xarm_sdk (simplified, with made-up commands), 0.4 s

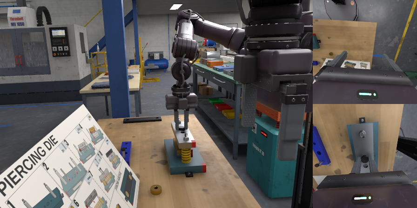R 381 -113 123, 0 0 -100, -100 0 0, 23. L 337 408 296, 0 -1 -100, 3 100 -1, 110. Base. Camera 508 730 431, -4 -97 -25, -100 5 -4
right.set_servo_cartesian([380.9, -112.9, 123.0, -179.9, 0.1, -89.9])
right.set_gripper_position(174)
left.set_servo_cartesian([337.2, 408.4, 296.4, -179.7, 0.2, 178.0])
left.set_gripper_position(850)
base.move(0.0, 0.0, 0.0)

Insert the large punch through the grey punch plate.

right.set_servo_cartesian([381.6, -113.1, 119.6, -180.0, 0.0, -89.9])
right.set_gripper_position(259)
left.set_servo_cartesian([337.0, 408.1, 296.5, -179.7, 0.2, 178.0])
base.move(0.1, 0.0, 0.0)
